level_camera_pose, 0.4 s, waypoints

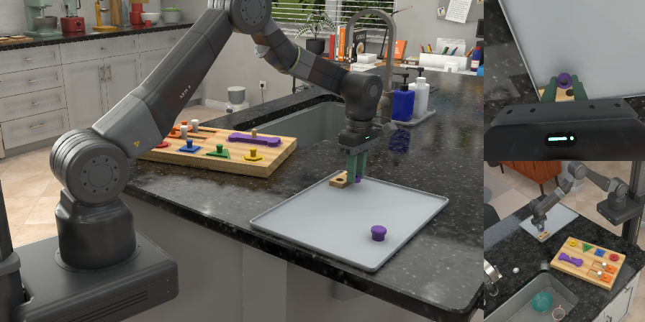R 284 493 1200, 0 100 0, -70 0 -71, 28. Base. Camera 531, 0 35 94, 100 1 0
R571623550500600500430500429028 B500500500

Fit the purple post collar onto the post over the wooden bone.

R571618551499600500430500429000
